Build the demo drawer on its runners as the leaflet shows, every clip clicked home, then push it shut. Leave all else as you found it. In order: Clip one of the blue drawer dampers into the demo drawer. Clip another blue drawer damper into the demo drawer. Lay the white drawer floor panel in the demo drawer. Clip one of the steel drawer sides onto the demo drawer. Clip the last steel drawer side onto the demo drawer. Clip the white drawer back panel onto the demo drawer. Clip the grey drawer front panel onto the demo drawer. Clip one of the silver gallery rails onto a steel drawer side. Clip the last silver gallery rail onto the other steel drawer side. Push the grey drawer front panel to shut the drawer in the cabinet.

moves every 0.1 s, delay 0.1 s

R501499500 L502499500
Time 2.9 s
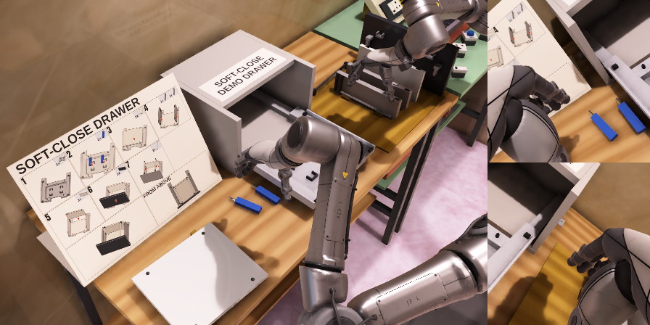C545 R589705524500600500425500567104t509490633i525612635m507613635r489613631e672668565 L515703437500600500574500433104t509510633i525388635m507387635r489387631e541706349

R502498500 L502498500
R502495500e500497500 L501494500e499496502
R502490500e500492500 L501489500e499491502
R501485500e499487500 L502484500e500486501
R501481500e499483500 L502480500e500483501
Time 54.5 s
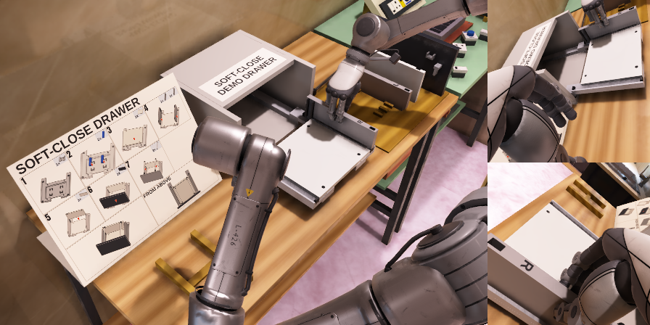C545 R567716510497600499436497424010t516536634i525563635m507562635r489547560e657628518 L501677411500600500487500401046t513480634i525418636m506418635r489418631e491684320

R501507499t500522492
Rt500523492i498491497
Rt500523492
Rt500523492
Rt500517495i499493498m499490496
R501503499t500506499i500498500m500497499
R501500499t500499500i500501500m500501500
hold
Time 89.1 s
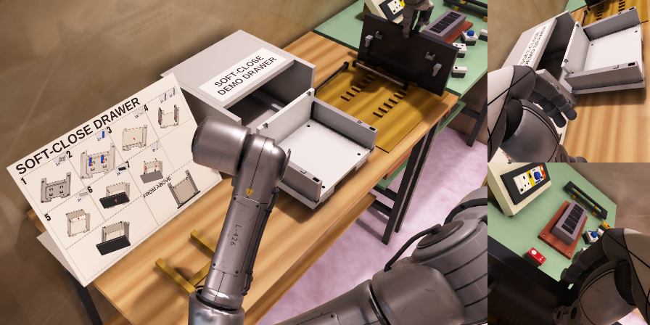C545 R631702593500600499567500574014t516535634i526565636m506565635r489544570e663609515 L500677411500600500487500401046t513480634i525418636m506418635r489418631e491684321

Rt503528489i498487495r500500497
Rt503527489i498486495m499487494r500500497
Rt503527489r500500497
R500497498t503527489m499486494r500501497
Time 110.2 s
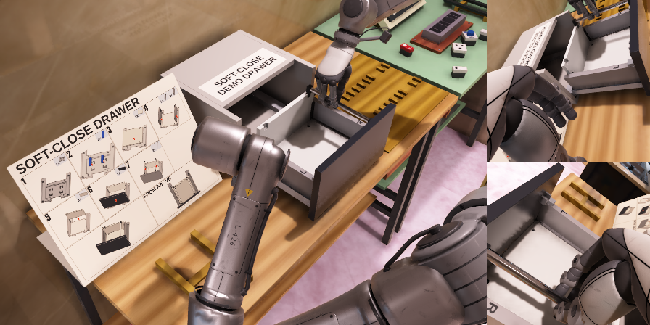C545 R560700505508600503435508425006t516537634i525560636m506559634r489547560e646608516 L500677411500600500487500401046t513480634i525418636m506418635r489418631e491684321

R500502498t499522492
R499502498t499522492
R499502498t499522492
R500503498t499522492i499491496
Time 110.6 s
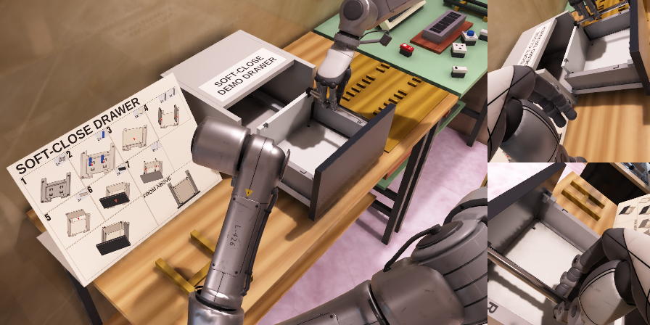C545 R560701504508600503435508425006t516537634i525560636m506559635r489547560e646609516 L500677411500600500487500401046t513480634i525418636m506418635r489418631e491684321

R501504499t499522492
R502504499t499522492
R501503499t498522492
Rt498522492
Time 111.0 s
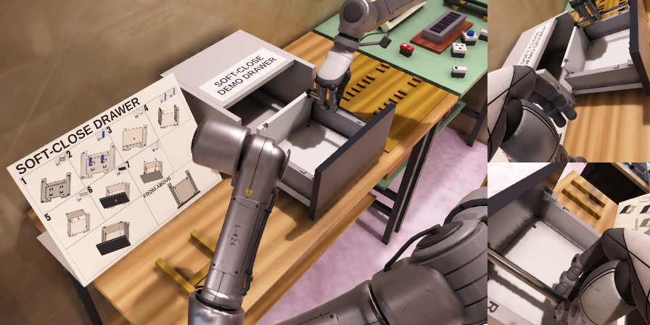C545 R560702504508600504435508425006t516537634i526560635m506559634r489547560e645610516 L500677411500600500487500401046t513480634i525418636m506418635r489418631e491684321

Rt498522492m500488494
Rt498522492i498492497
Rt498522492
Rt498517495i499494498m499491496
R501500499t499506499i500498500m500497499
R501499499t500499500i500501500m500501500
hold
Rm500501500
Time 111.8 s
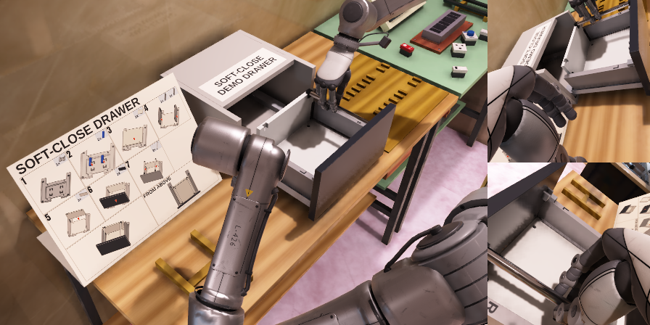C545 R560702504508600504435508425009t516535635i526560636m507559635r489547560e645610516 L500677411500600500487500401046t513480634i525418636m506418635r489418631e491684321

Rt500500499i500501500m500501500
R501499499t500497500i500503500m500503500
R501497499t499496500i500504500m500504500
R501495499
R500493499t500501500i500503500m500503500r500498505
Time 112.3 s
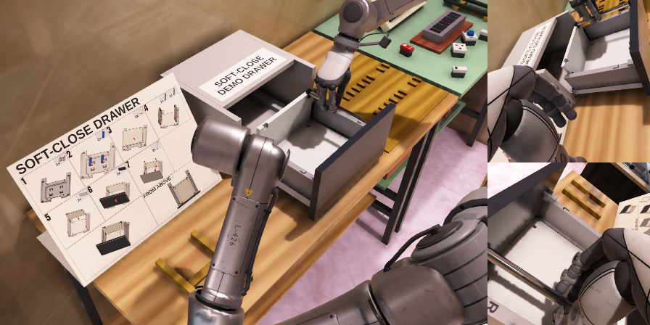C545 R560702504508600503435508425015t515532635i525563635m507563634r489547560e645610516 L500677411500600500487500401046t513480634i525418636m506418635r489418631e491684321

R500493499
R500493499t500503500m500502501r500499506
R501494499t501503500i500499500m500500501r500498507
R501494499500500501500t501506500i500496500m500496501
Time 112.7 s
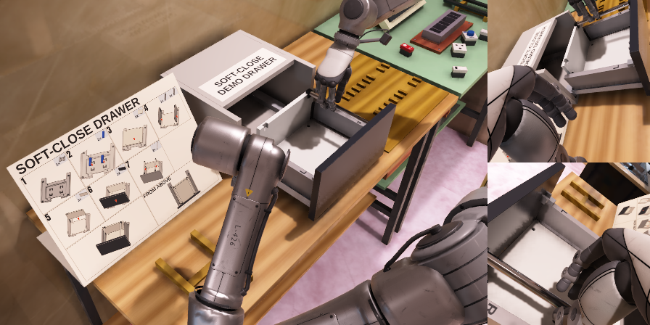C545 R560700504508600503435508425017t516533635i526566635m507566635r489545566e646609516 L500677411500600500487500401046t513480634i525418636m506418635r489418631e491684321

R502495498t501506500i500496500m500495500
R504496498499501502500t501506500i500495500m500494500r500500501
R505498497499501503500t501505500i500495500m500494500
R506499497498501504500t501505500i500495500m500494500
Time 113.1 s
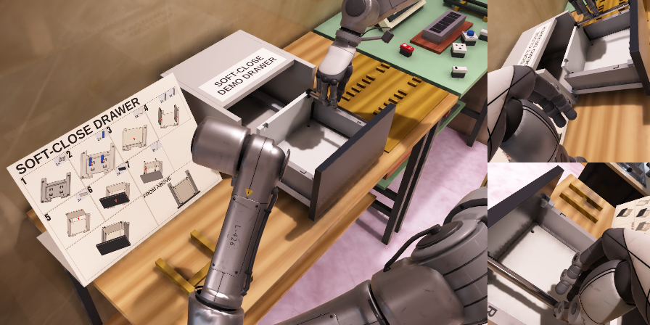C545 R561698504506600503434506425004t517540635i526561635m507560636r489543571e649608516 L500677411500600500487500401046t513480634i525418636m506418635r489418631e491684321

R507500497498501503500t501505500i500495500
R507500497498501503500t500503499i500498500m500498499
R506499497499501503500t501508497i499496498m500495498r500501498
Rt501513495i498493497m500493496r500500497
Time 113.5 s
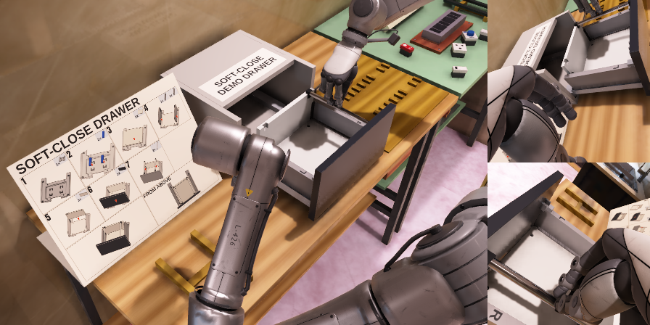C545 R563698503502600500433501426000t517545635i526557636m507556636r489543571e653609516 L500677411500600500487500401046t513480634i525418636m506418635r489418631e491684321

Rt501511496i499495498m499495497r500500497
Rt500503500i500498500m500499500r500500497
Rt500503499r500500497
R501502499t500503499m500499500r500500497
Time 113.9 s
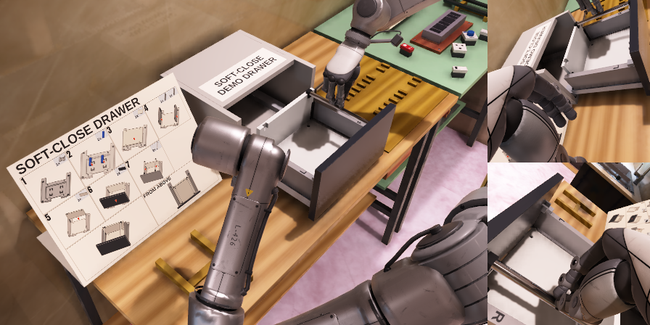C545 R563698503500600500433500426000t518546634i526556636m507554635r489544567e654610516 L500677411500600500487500401046t513480634i525418636m506418635r489418631e491684321

R501504499t500503499r500501498
R501505499t500504499r500501500
R501506500
R501508500
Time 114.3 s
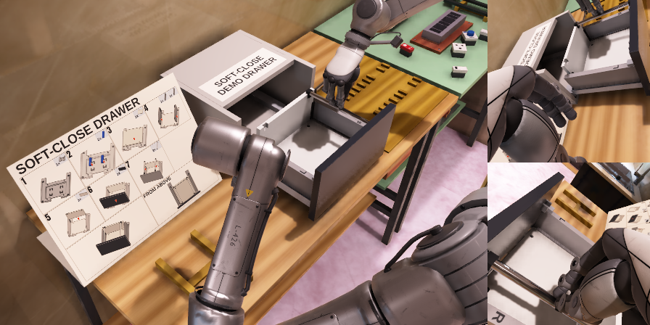C545 R563699502500600500433500426000t518545634i526556636m506553634r489545565e654610516 L500677411500600501487501401046t513480634i525418636m506418635r489418631e491684321

R501510501500500500500t501509497i498495498m500498500
R502511501t501515495i498493497m500496499r500501498
R502513502t501514495r500501497
R502515502t501508497i499497499m500499501
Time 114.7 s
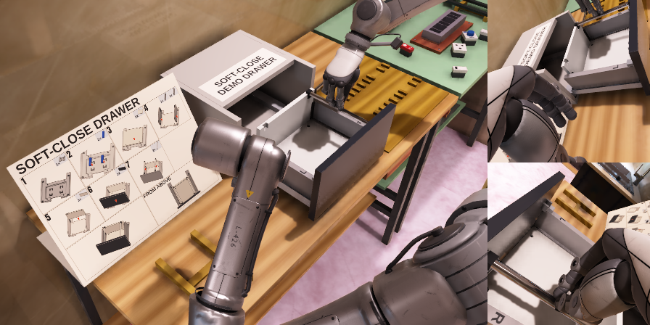C545 R563699502499600500433500426000t518545634i526555635m507552633r489545564e654611516 L500677411500600501487501401046t513480634i525418636m506418635r489418631e491684321

R502517502t501507497r500499500
R502519502
R502521502
R501501502499500500500t501509498r500500502
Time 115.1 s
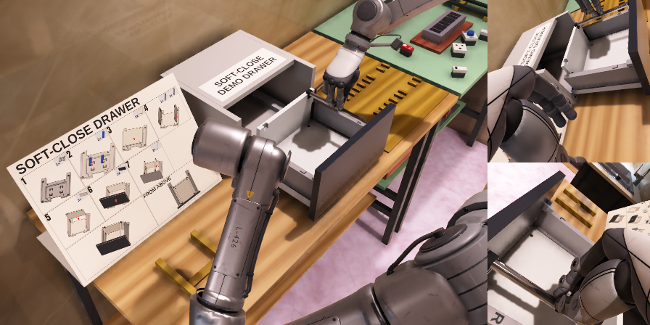C545 R563700502499600501433500426000t517544634i525555635m507551632r489545563e654611517 L501677411500600501487501401046t513480634i525418636m506418635r489418631e491684321

R501501503499500499500
R501502502t501508498
Rt501509497
Rt501509497i499496498r500500499
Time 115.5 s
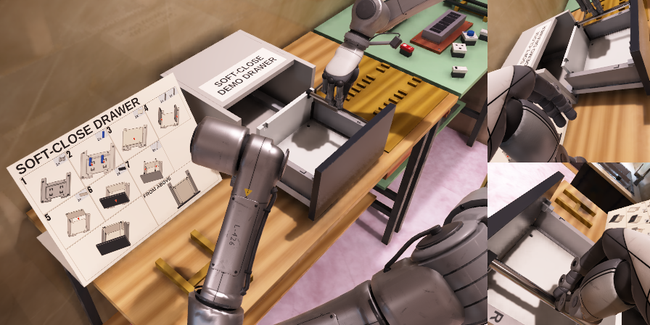C545 R563699502499600500433500426000t518546634i525556635m507552633r489545565e654611516 L500677411500600500487500401046t513480634i525418636m506418635r489418631e491684321

Rt501510496i499495498
R502500500t501509497i499496499m500499500 L501500500
R503492500t500502499i500502500m500505501r500500501
R503483501t498490500i501511501m500512501r500499505
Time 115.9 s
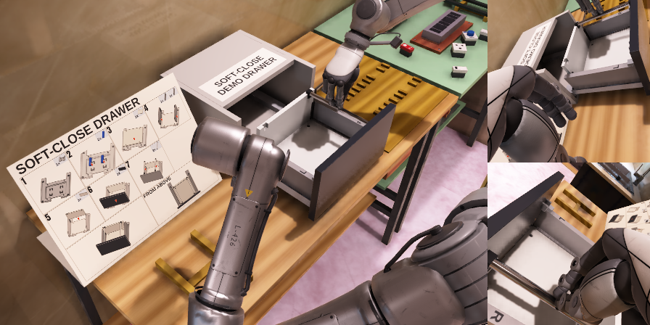C545 R563699502499600500433500426000t518546634i526556636m507553634r489545564e654611516 L500677411500600500487500401046t513480634i525418636m506418635r489418631e491684321

R504475506500502500500t497484500i501514500m500514501r500499506
R508478514500506500500i500512500m500514501r500499505
R514493526500510500500
R520511537500513499500
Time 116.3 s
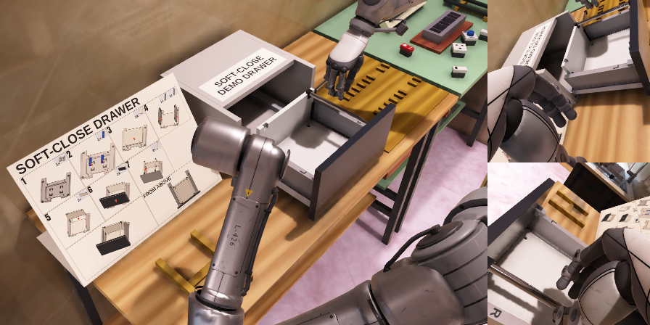C545 R565691507499600500429500430022t515532634i526570636m507569635r489543571e658607515 L500677411500600500487500401046t513480634i525418636m506418635r489418631e491684321

R522522543500515499500
R520524545500517500500
R517524545500519500500
R515523546501521500500
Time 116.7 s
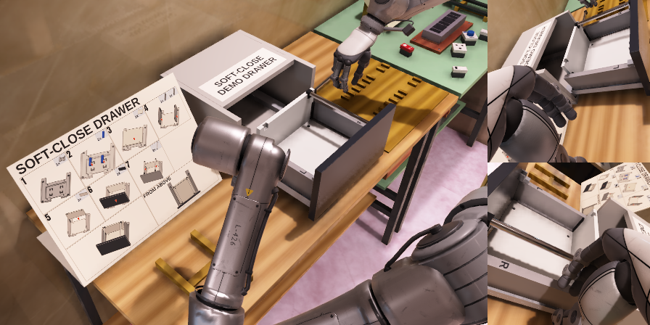C545 R573700524500600499415500447025t515530634i526571636m507571635r489543571e665611515 L500677412500600500487500401046t513480634i525418636m506418635r489418631e491684321

R510523547501524500500
R505522549501527500500
R500520550501529500500
R497518551502531500500
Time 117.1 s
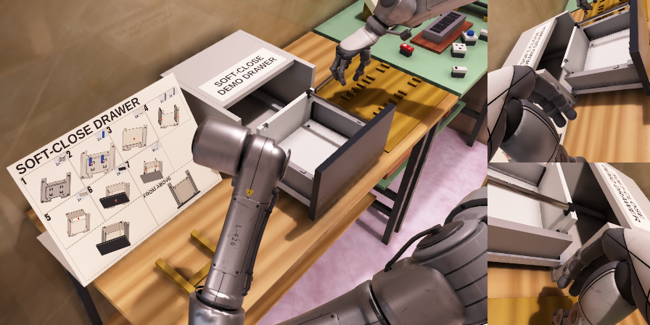C545 R577709544500600499402500479025t515530634i526571636m507571635r489543571e667617516 L500677411500600500487500401046t513480634i525418636m506418635r489418631e491684320

R494518551502533500500
R493517550502534501500
R492517550501534501500
R492517549501533500500
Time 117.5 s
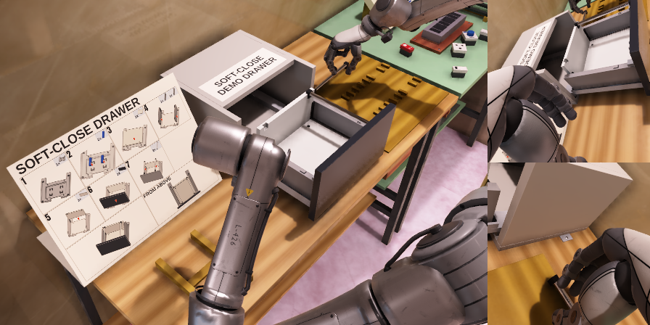C545 R575717566500600499403500525025t515530634i526571636m507571635r489543571e661622517 L500677412500600500487500401046t513480634i525418636m506418635r489418631e491684321

R492516547502531500500
R493515539502526500500
R495513524502517500500
R497511510502508500500
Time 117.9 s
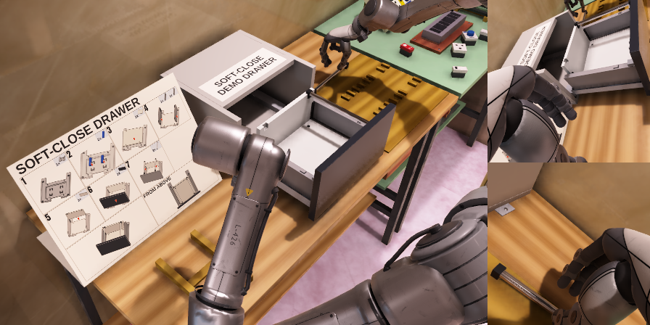C545 R572725585500600498421501562025t515530634i526572636m507571635r489543571e646629518 L500677412500600500487500401046t513480634i525418636m506418635r489418631e491684321

R499506502502503500500
hold
R500499499
hold
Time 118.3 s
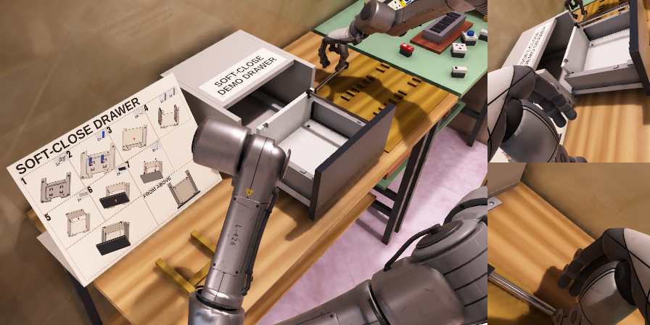C545 R572727586500600500423500564025t515530634i526572636m507571635r489543571e645630518 L501677411500600500487500401046t513480634i525418636m506418635r489418631e491684320

R500501499
R500506498
R501512498
R501517498
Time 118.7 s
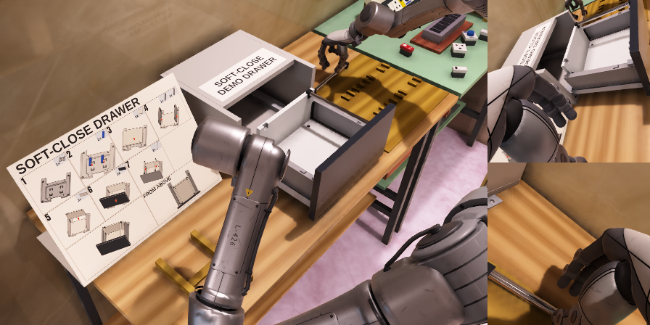C545 R572729586500600500423500564025t515530634i526572636m507571635r489543571e644631518 L500677411500600500487500401046t513480634i525418636m506418635r489418631e491684320

R500518498t500503500i500496500m500498500
R500516499t501505500i500494500m500495500
R500512499i500493499
R501506498t501504500i500493499m500495500
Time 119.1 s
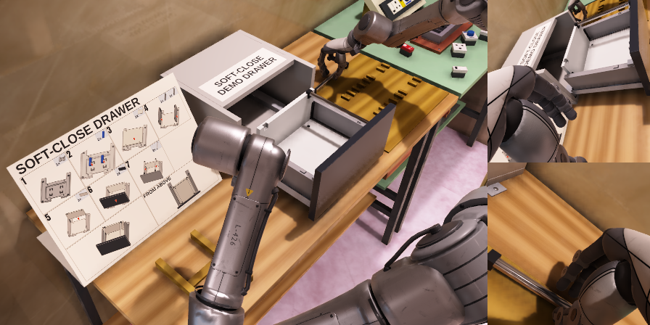C545 R572737586500600500423500564016t516535634i526566636m507567635r489543571e643639518 L500677412500600500487500401046t513480634i525418636m506418635r489418631e491684320

Rt501503500i500494500m500495500
Rt501503500m500495500
Rt500499500i499501500m500495500
R500499499m500495500
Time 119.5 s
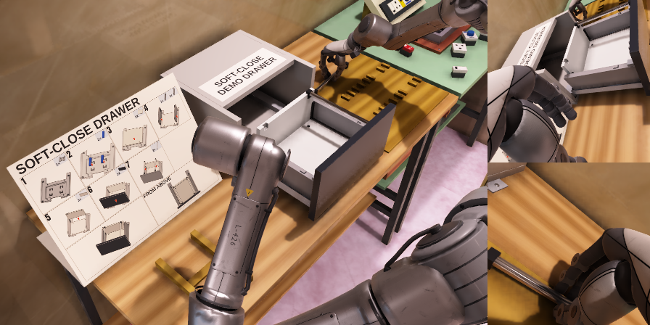C545 R572737585500600500423500564010t516536634i526561636m507562636r489543571e643640518 L500677411500600500487500401046t513480634i525418636m506418635r489418631e491684320

Rt501506499i499495499m500498499
Rt502516495i499491497m500496497r500501497
Rt503523492i498488496m499493495r500500497
R500496498t502522492m499491495r500500497
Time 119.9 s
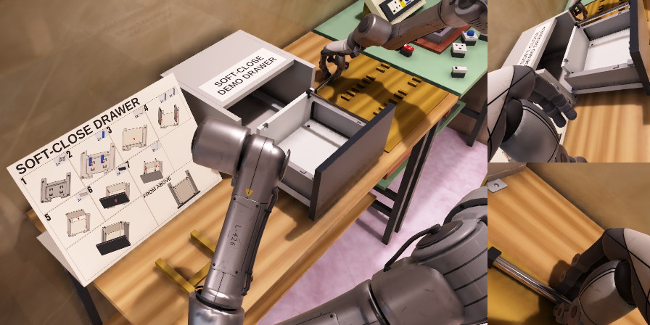C545 R572737586500600500423500564007t516537634i526560635m507561635r489544569e643640517 L500677411500600500487500401046t513480634i525418636m506418635r489418631e491684320

R500488499t502521492r500500497
R500477499t502521493i498489496r500500497
R500464499t502521493r500500497
R501453498t502521493r500501497
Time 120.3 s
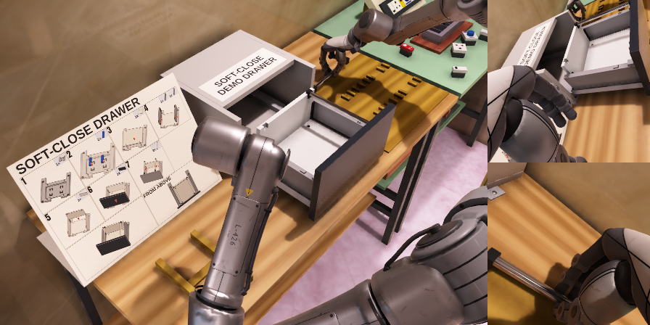C545 R572732586500600500423500564007t516538634i526560636m506561635r489544566e644636518 L500677412500600500487500401046t513480634i525418636m506418635r489418631e491684320

R501445498t502521492r500501497
R501441498t502521492r500501497
R499439497499499499500t502521492r500501498
R497441492499495499500t502520492r500501498e504465495
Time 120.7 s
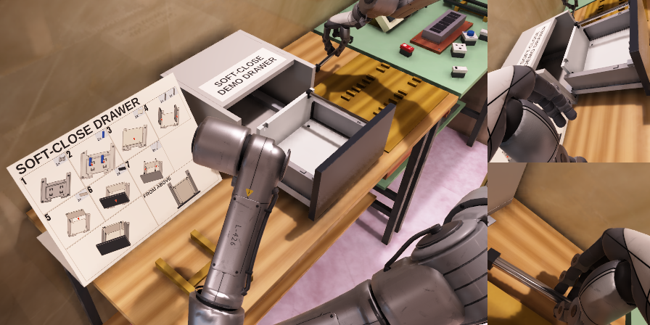C545 R572707585500600500423500564007t516538634i526560636m506561635r489545561e646613517 L500677411500600500487500401046t513480634i525418636m506418635r489418631e491684320

R494446481500489500500t502520492i497488495r500501499e512474496
R491454469500482500500t502520492r500501499e518482496
R486467457500476500500t502521492m500492496e516490497
R483479450499472499500t502521493e511499499
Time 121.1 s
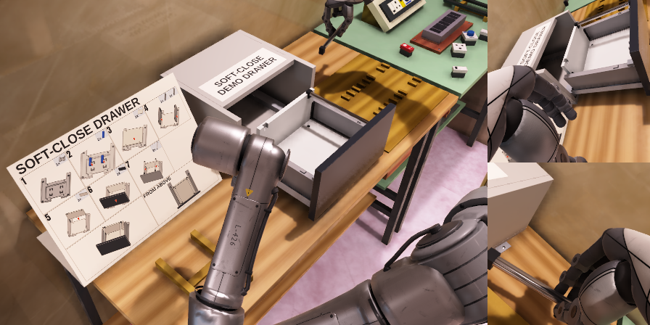C545 R569690577500600501413499549007t516538634i526560635m506561635r489546560e652605515 L500677411500600500487500401046t513480634i525418636m506418635r489418631e491684320

R482488447499470499500t502521493e506503500
R482492446499469500500t502521493
R481493444499469500500t502521492
R481493443499470500500t502521492
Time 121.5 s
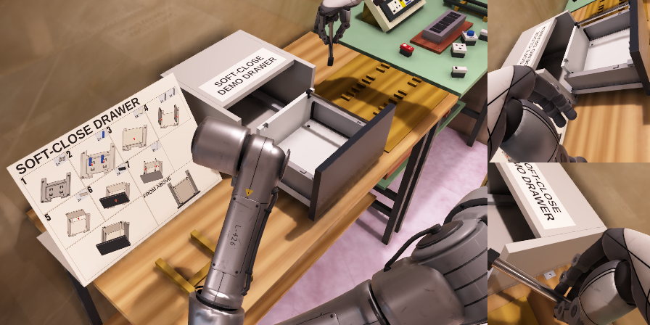C545 R562686556500600501400500510007t516538634i526560635m507561635r489546560e656604515 L500677412500600500487500401046t513480634i525418636m506418635r489418631e491684321

R480492442499471500500t502521492
R480492442499473500500t502521492
R480492442499475500500t502521492
R481493442499478500500t502521492
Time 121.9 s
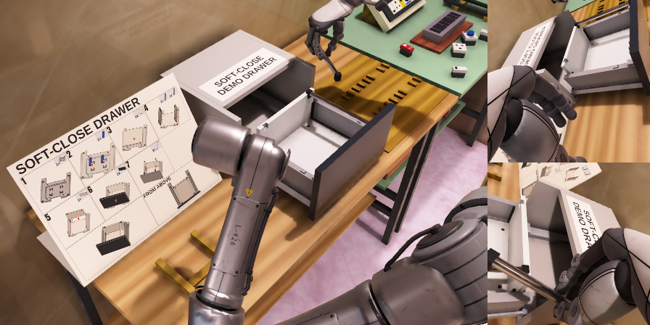C545 R554683533500600501404500471006t516538634i526560635m507561635r489546560e654604515 L500677411500600500487500401046t513480634i525418636m506418635r489418631e491684320

R480493441499480500500t502521492
R480493442499482500500t502521492
R481492442499484500500t502521492
R481492443499486500500t502521492e473493497
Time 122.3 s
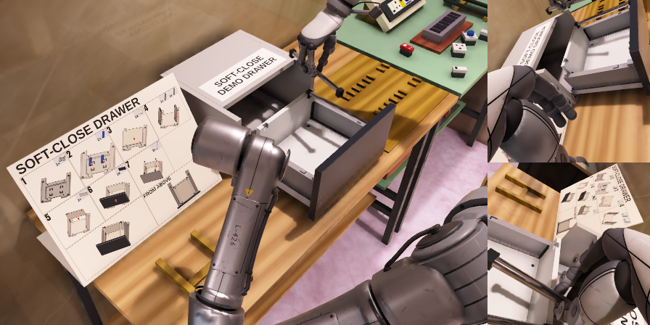C545 R545680507500600500417500444006t516538634i526560635m507561635r489546560e645601514 L500677411500600500487500401046t513480634i525418636m506418635r489418631e491684321

R481492443499487500500t502521492e470491495
R482494443500488500500t502521492e470494495
R482497444500489501500t502521492e470498495
R483503448499490501500t502521492e468501495
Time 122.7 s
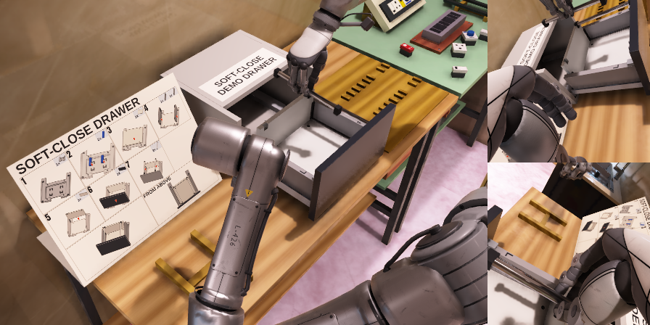C545 R538678487500600501426501432006t516538634i526560635m507561635r489546560e636598513 L500677411500600500487500401046t513480634i525418636m506418635r489418631e491684320

R486516457499492500500t502521492e468508496
R490527467500494500500t502521492
R495535480t502521492
R498534490t502521492
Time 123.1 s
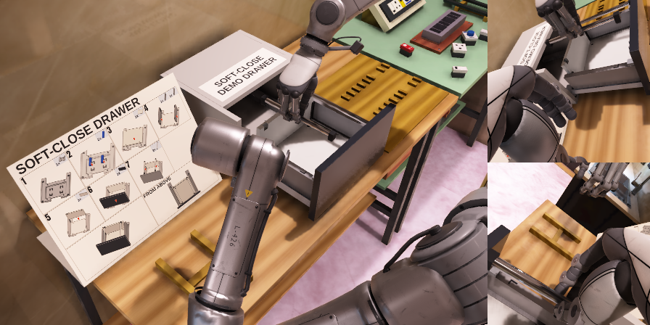C545 R532686471500600500434501425006t516538634i526560635m507561635r489546560e624600511 L500677411500600500487500401046t513480634i525418636m506418635r489418631e491684320

R501529497t502521492
R502519500t502521492
R502509500500499501500t502521492
Rt502521492
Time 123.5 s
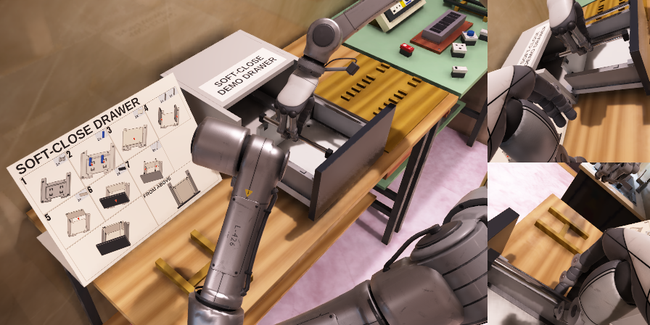C545 R532696470500600500434500425006t516538634i526560635m507561635r489546560e620607512 L500677411500600500487500401046t513480634i525418636m506418635r489418631e491684320

R501499499500500500500t502521492
Rt502521492m499492497
Rt502521492
Rt502521492
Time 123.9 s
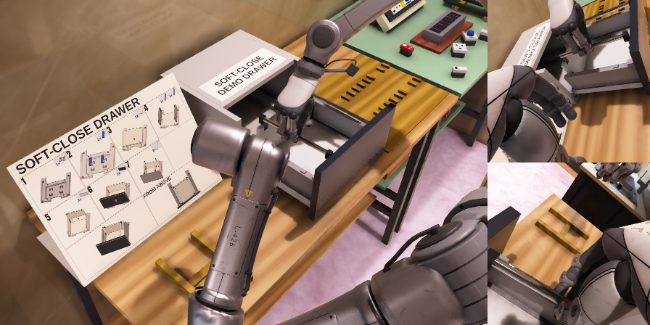C545 R532697469500600500434500424007t516538634i526560635m507561635r489546560e620608512 L500677411500600500487500401046t513480634i525418636m506418635r489418631e492684320

Rt502521492
R502499500t502521492
Rt502520492
Rt502520492
Rt502521492
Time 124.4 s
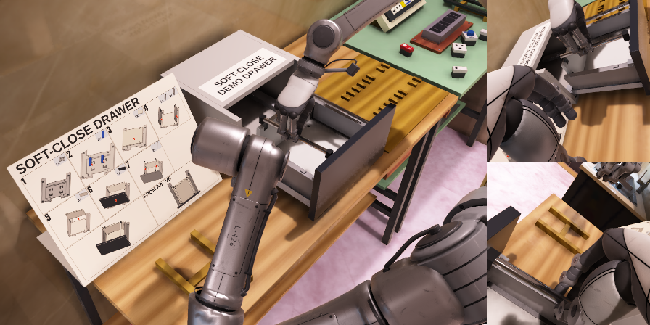C545 R532697470500600500434500424007t516538634i526560635m507561635r489546560e620608512 L500677411500600500487500401046t513480634i525418636m506418635r489418631e491684320

Rt502521492
Rt502521492
R502500499500501499500t502521492
R502500498499502498500t502520492
R503500497499503498500t502520492
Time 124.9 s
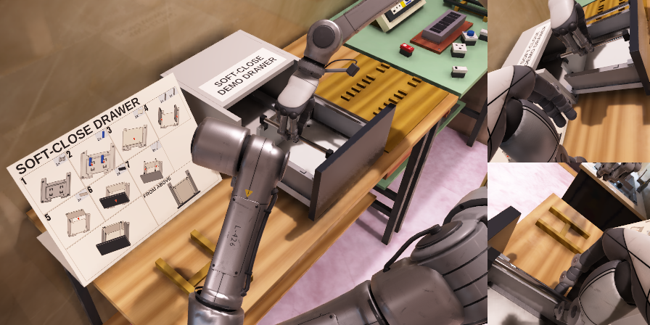C545 R532697469501600500434501425007t516538634i526560635m507561635r489546560e620608512 L500677411500600500487500401046t513480634i525418636m506418635r489418631e491684320

R503500497499504498500t502520492
R503501498t502521493
R503503500t502520493
R503504501t502521493
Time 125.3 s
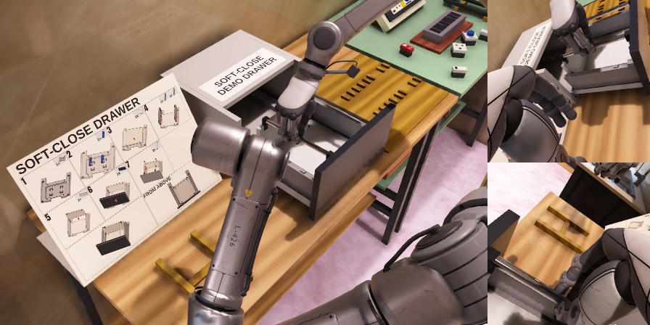C545 R533698469503600498431501428007t516538634i526560635m507561635r489546560e619607511 L500677411500600500487500401046t513480634i525418636m506418635r489418631e492684320

R503503501501500501500t502521492
R503503500501500502500t502521492
R503503499502500502500t502521492
R502503499t502521492
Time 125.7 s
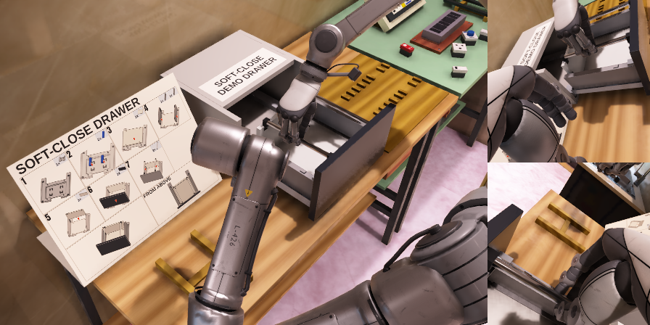C545 R534699469502600499431501428007t516538634i526560635m507561635r489546560e620608512 L500677411500600500487500401046t513480634i525418636m506418635r489418631e491684320

R501503498t502521492
R500503498t502521492
R500502498t502521493
R501502498t502521493
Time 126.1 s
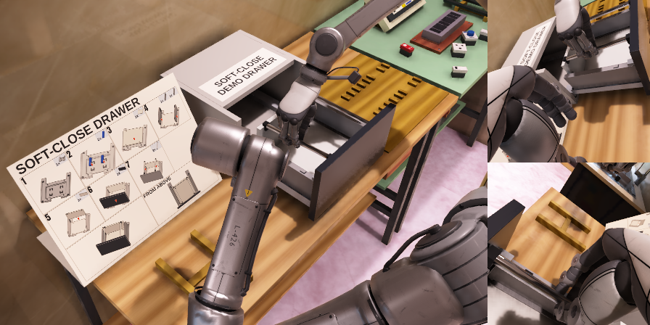C545 R533701469501600500431501428007t516538634i526560635m507561635r489546560e619608512 L500677411500600500487500401046t513480634i525418636m506418635r489418631e491684320

R502503499t502521492
R502504500t502521492
R502504500t502521492
Rt502520492
